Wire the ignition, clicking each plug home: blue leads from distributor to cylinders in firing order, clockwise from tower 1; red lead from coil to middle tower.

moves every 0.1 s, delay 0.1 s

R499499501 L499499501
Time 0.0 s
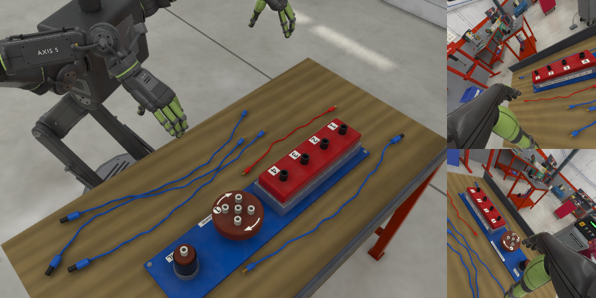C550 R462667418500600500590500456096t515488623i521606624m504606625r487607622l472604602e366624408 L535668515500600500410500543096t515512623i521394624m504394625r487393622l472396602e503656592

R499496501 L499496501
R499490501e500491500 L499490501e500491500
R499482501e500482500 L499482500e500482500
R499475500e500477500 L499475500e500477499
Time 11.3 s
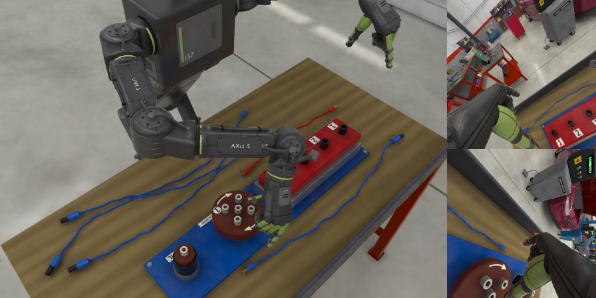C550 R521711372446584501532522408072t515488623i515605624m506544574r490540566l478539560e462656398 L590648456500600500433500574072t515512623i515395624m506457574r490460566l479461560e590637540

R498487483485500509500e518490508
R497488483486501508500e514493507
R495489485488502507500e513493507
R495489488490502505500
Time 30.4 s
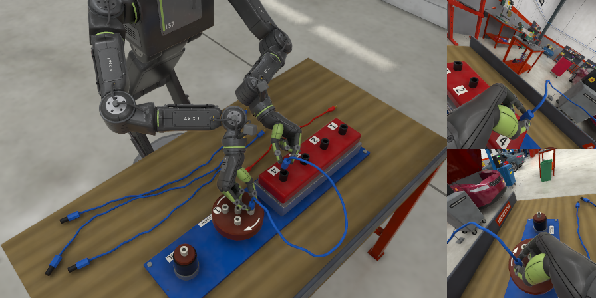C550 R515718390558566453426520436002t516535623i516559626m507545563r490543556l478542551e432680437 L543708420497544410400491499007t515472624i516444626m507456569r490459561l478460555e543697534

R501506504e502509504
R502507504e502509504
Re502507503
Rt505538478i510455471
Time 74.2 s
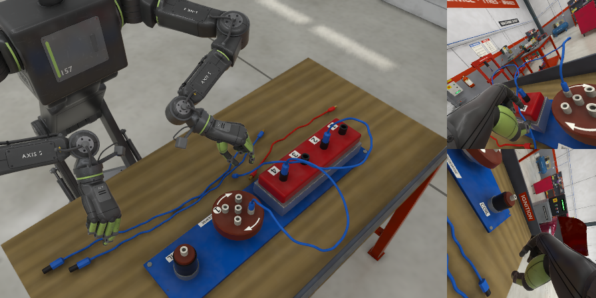C550 R425715367468587464574499433019t515523624i515571625m507543574r490540566l479539559e352656373 L513712422538591485409540512016t515475624i515431625m506457574r490460566l478461560e505660498

hold
hold
hold
hold
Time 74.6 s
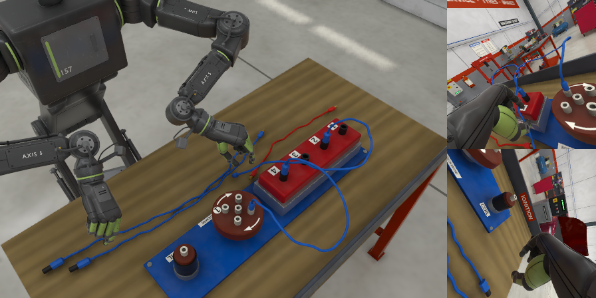C550 R425715367468587464574499433019t515523624i515571625m507543574r490540566l479539559e352656373 L513713422538591486409540512016t515475624i515431625m506457574r490460566l478461560e505660498

hold
L499498500
hold
R499499500
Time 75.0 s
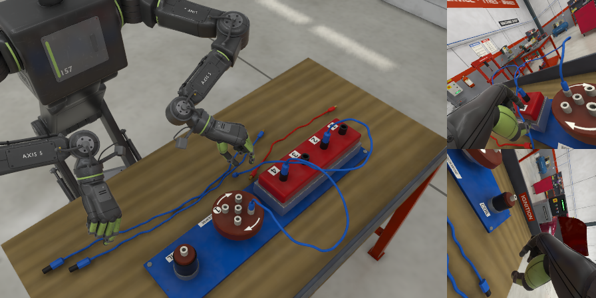C550 R425715367468587464574499433019t515523624i515571625m507543574r490540566l479539559e352656373 L513712421538591485409540512016t515475624i515431625m506457574r490460566l478461560e505660498

hold
R499499501
B500502500
B499509500
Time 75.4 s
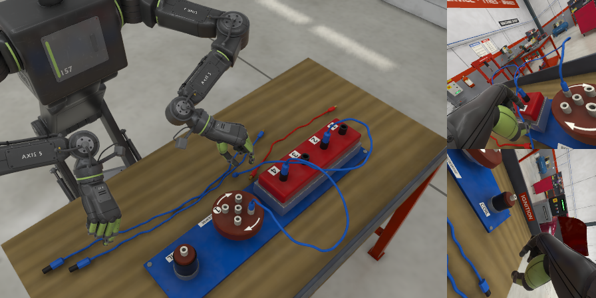C550 R424715367468587464574499433019t515523624i515571625m507543574r490540566l479539559e352656373 L513712421538591485409540512016t515475624i515431625m506457574r490460566l478461560e506660498

B498519500
B497529500
B496538500
B495546500
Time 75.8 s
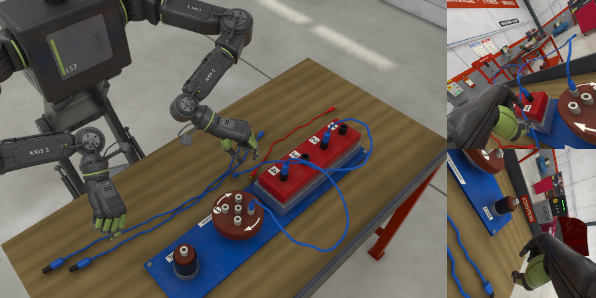C550 R430715373468588464574499433019t515523624i515571625m507543574r490540566l479539559e360656382 L519712428539591486409540512016t515475624i515431625m506457574r490460566l478461560e514660507

B494553500
B494558500
B494561500
B493563501
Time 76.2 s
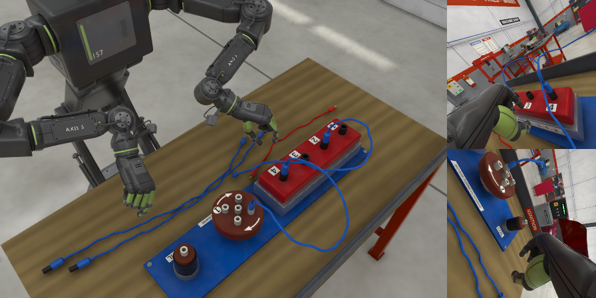C550 R447715391468587464574499433019t515523624i515571625m507543574r490540566l479539559e377656400 L535712446538591485409540512016t515475624i515431625m506457574r490460566l478461560e530660525

B493564501
B493563500
B494560500
B494555500
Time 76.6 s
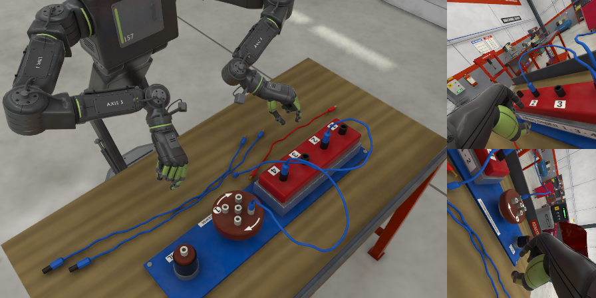C550 R466715412468587464574499433019t515523624i515571625m507543574r490540566l479539559e395656420 L554712467538591485409540512016t515475624i515431625m506457574r490460566l478461560e549660545

B494550500
B495543500
B497535500
B498526500
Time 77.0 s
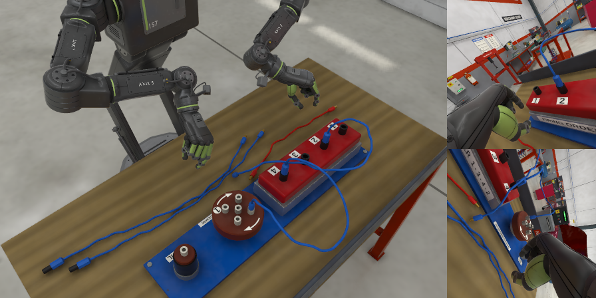C550 R479715426468587463574499433019t515523624i515571625m507543574r490540566l479539559e406656432 L567712481538591485409540512016t515475624i515431625m506457574r490460566l478461560e559660557

B498516500
B499506500
hold
hold
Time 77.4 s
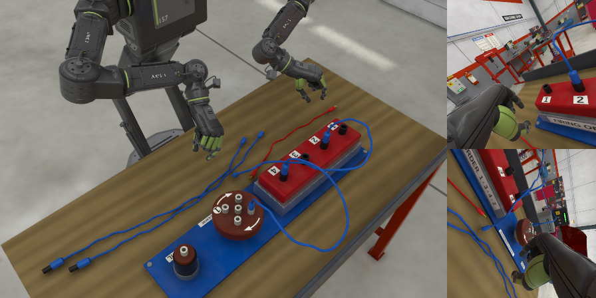C550 R484715432468587463574499433019t515523624i515571625m507543574r490540566l479539559e411656438 L573712487538591485409540512016t515475624i515431625m506457574r490460566l478461560e564660562

hold
hold
hold
hold
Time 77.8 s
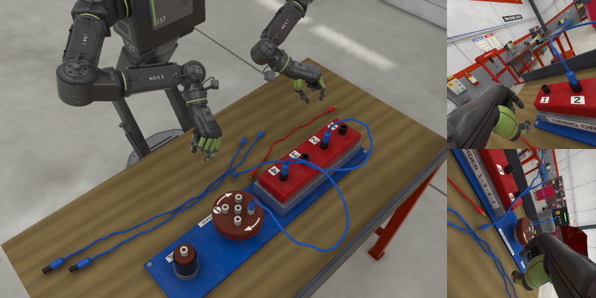C550 R483715431468587464574499433019t515523624i515571625m507543574r490540566l479539559e411656438 L572712486538591486409540512016t515475624i515431625m506457574r490460566l478461560e564660563

hold
hold
R500496501t500501500i500499500 L499497501
R502491501t500509498i501492498m500500499r500500499l500500499 L501494502501501500500
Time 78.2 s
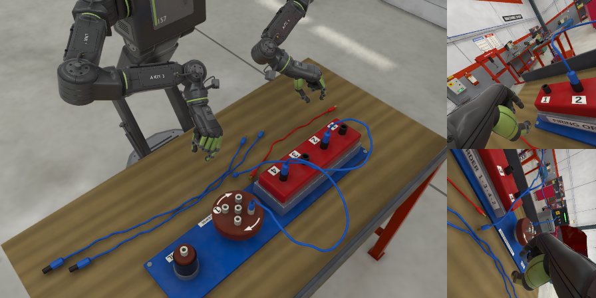C550 R484715432468587464574499433019t515523624i515571625m507543574r490540566l479539559e411656438 L572712486538591486409540512016t515475624i515431625m506457574r490460566l478461560e564660563

R506484503t500501500i500499500m500501500r500500501l501500500 L504490504504503499500
R510478504499499501500t500511498i501490498m500500499r500500499l500501499 L507487507507505499500
R517472505498499501500t500497501i500503501m500500501r500500501l500500501 L511487512511507498500
R525468506498499501500t501507498i501493498m500500499r500500499l500500499 L517490517514509498500
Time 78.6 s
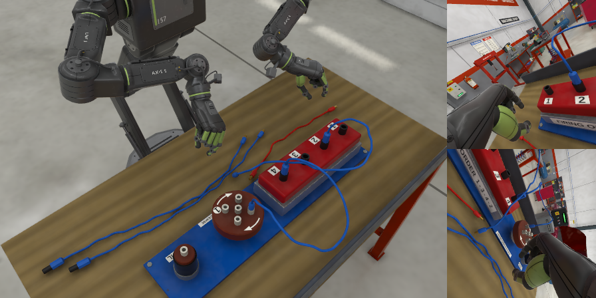C550 R487708432467587463575499433009t515530623i516564624m507543573r490540565l479539559e415652438 L574708488539592491410540520016t515475624i515431625m506457574r490460566l478461560e566656566

R534468509498498502500t500495501i499505501m500500501r500500501l500500501e536484506 L522498521515511498500
R542473511497498503500i499503501e545485510 L525507524516511498500
R547490512496497503500e549492514 L526517525516511497500
R547510513497497502500 L525524524516511497500
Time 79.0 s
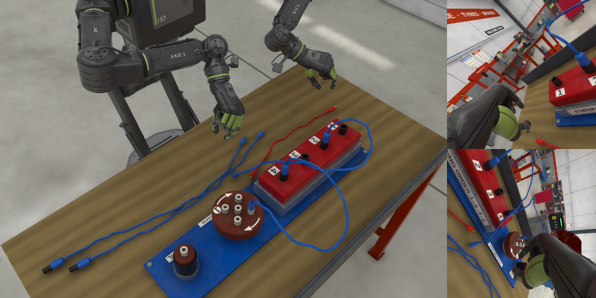C550 R503696436466584459576499435014t515527624i515568625m507543574r490540566l478539560e433647442 L584709498542591506417535543016t515475624i515431625m506457574r490460566l478461560e568652577

R538529511497497502500 L521528521516511497500e503502513
R528542508497497502500 L517530518516511497500e501502506
R519549505497497502500 L513530514516511497500
R512549504497497502500 L509530511516510498500
